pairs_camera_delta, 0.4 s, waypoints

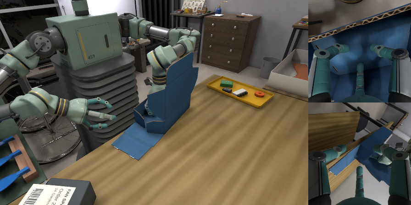R -177 55 704, 81 23 54, 45 -83 -32, 69, tips 0 -43 147, 37 21 146, -37 21 147. L 32 44 775, 5 83 56, 38 -53 76, 55, tips 0 36 145, 29 -18 145, -33 -17 145. Base. Camera 485, -5 -83 -56

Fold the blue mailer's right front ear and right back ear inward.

R: position x=+0 y=+1 z=+0 rotation rx=+0.1 ry=-0.1 rz=+0.1 grip=+1 thumb thumb_x=+0 thumb_y=+0 thumb_z=+0 index index_x=+0 index_y=+1 index_z=+0 middle middle_x=+0 middle_y=+0 middle_z=+0 | L: position x=-3 y=+6 z=+11 rotation rx=+0.6 ry=+5.7 rz=+4.4 grip=+7 thumb thumb_x=+0 thumb_y=+4 thumb_z=+2 index index_x=+5 index_y=-1 index_z=+2 middle middle_x=+0 middle_y=-3 middle_z=+1 | base forward=+0 left=+0 turn_left=+0.0
